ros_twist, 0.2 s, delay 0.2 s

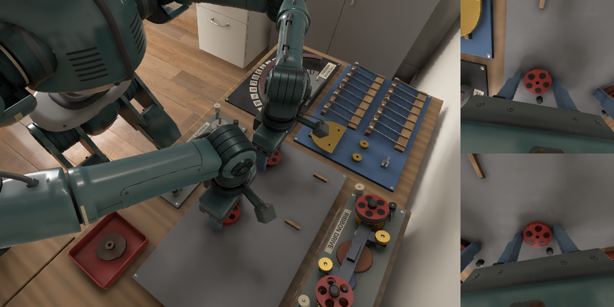R 474 -88 13, -1 0 -100, 0 -100 0, 64. L 475 81 13, -1 1 -100, 0 -100 -1, 64. Base. Camera 604 -290 550, -31 49 -81, 82 57 2

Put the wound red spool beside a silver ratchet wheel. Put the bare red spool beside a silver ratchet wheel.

right_twist: {linear: {x: 0.000, y: -0.001, z: -0.001}, angular: {x: 0.00, y: 0.00, z: 0.00}}
right_gripper: {position: 0.013}
left_twist: {linear: {x: 0.001, y: 0.000, z: -0.002}, angular: {x: 0.00, y: 0.00, z: 0.00}}
left_gripper: {position: 0.014}
cmd_vel: {linear: {x: 0.000, y: 0.000}, angular: {z: 0.00}}
